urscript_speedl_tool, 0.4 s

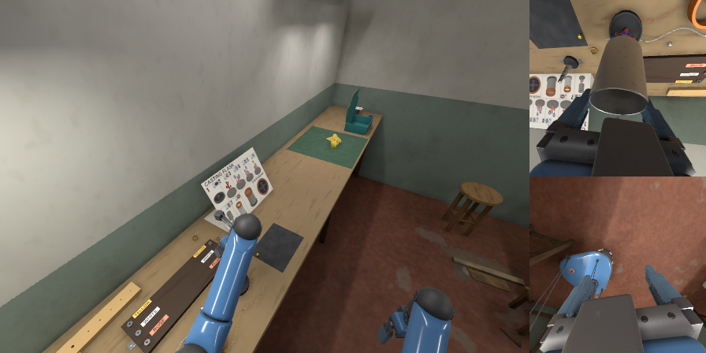R 408 790 243, 0 100 0, 100 0 -2, 94. L -121 655 475, -34 87 37, -74 0 -67, 89. Base. Camera 911, 0 60 80, 100 0 0

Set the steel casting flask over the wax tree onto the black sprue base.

speedl(in_tool([0.000, 0.000, 0.000, 0.00, 0.00, 0.00]), a=5) # right
rq_move(0) # right
speedl(in_tool([0.027, -0.002, 0.038, 0.00, 0.00, 0.00]), a=5) # left
rq_move(41) # left
set_base([0.000, 0.000, 0.000])
